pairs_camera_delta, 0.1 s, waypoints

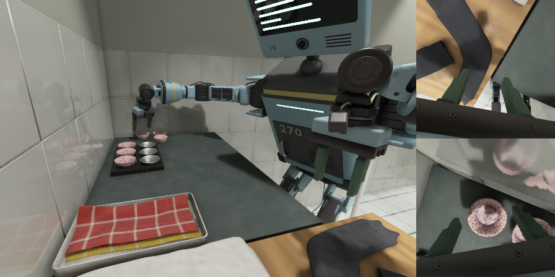R -374 -64 1112, -26 85 46, 61 -22 76, 85. L 254 86 394, -3 95 30, -51 -27 82, 55. Base. Camera 357, 3 -95 -30

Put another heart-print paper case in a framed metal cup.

R: position x=-1 y=+19 z=+6 | L: position x=+1 y=+0 z=+0 rotation rx=-0.1 ry=-0.1 rz=+0.2 | base forward=+0 left=+0 turn_left=+0.0
